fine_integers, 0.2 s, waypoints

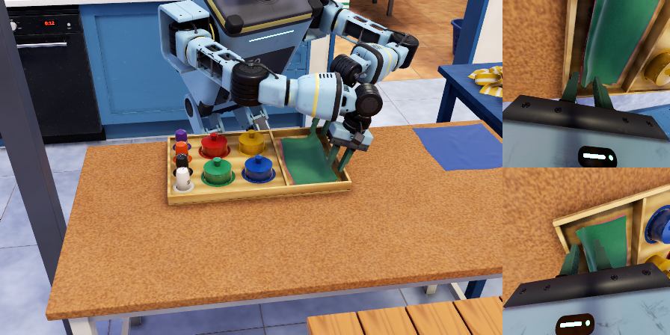R 585 -70 56, -13 -29 -95, -42 -85 32, 27. L 407 17 55, -13 -29 -95, -43 -84 32, 27. Base. Camera 1414 -898 838, -69 45 -57, 55 84 0
58458,-7045,5610,27470,-6415,-930,2710,40706,1721,5525,27456,-6600,-920,2702,0,0,0

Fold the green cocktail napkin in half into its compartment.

58582,-6694,7423,27822,-6489,-883,2688,40690,2042,7338,27808,-6676,-877,2693,2,10,0
